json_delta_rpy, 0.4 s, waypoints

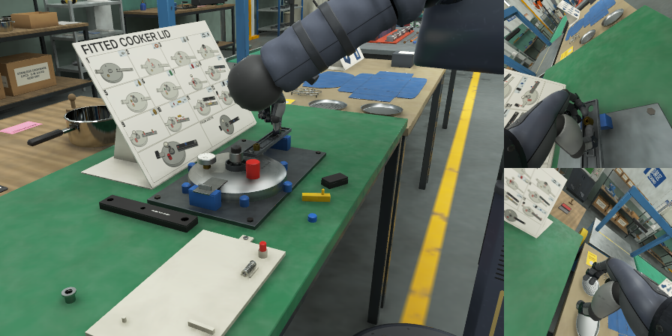R 419 -436 312, 0 0 -100, 100 0 0, 40, tips 15 19 124, 24 75 125, 6 74 125, -10 40 66, -21 39 60. L 486 5 54, -1 1 -100, -49 87 1, 10, tips 17 -29 107, 18 -65 108, 7 -44 74, -10 -40 66, -21 -39 60. Camera -139 1005 457, 53 -75 -39, -82 -58 -1

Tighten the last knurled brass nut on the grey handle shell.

{"right": {"position": {"x": 0.0, "y": -0.2, "z": -0.2}, "rotation": {"roll": 0.0, "pitch": 0.0, "yaw": 0.1}, "thumb": {"thumb_x": 0.1, "thumb_y": -0.4, "thumb_z": 0.0}, "ring": {"ring_x": -0.1, "ring_y": 0.0, "ring_z": -0.5}, "little": {"little_x": 0.2, "little_y": 0.0, "little_z": 0.0}}, "left": {"position": {"x": 0.2, "y": 0.9, "z": 0.0}, "rotation": {"roll": -0.3, "pitch": -0.8, "yaw": 43.8}, "thumb": {"thumb_x": -0.1, "thumb_y": -0.1, "thumb_z": 0.0}, "middle": {"middle_x": 0.0, "middle_y": -0.1, "middle_z": 0.2}, "ring": {"ring_x": 0.0, "ring_y": -0.1, "ring_z": -0.3}, "little": {"little_x": -0.2, "little_y": -0.4, "little_z": -0.4}}}
